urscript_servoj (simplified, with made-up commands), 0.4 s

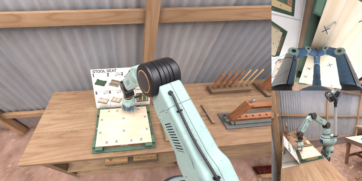R joints -21 53 85 -3 38 -147, 525 210 826, -1 0 -100, -98 18 1, 0, tips 0 -5 131, 5 3 131, -5 3 131. Torso joints 313. Base. Head -5 48. Camera 48 203 1564, 67 -6 -74, -9 -100 0
servoj([-0.3687, 0.9288, 1.4816, -0.0467, 0.6578, -2.5597])
rq_move(255)
set_thumb([0.000, -0.005, 0.131])
set_index([0.005, 0.003, 0.131])
set_middle([-0.005, 0.003, 0.131])
set_torso([0.313])
set_base([0.000, 0.000, 0.0000])
set_head([-0.0859, 0.8386])

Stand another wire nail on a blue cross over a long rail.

servoj([-0.3685, 0.9288, 1.4820, -0.0454, 0.6580, -2.5609])
rq_move(245)
set_thumb([0.000, -0.012, 0.131])
set_index([0.010, 0.007, 0.131])
set_middle([-0.009, 0.008, 0.131])
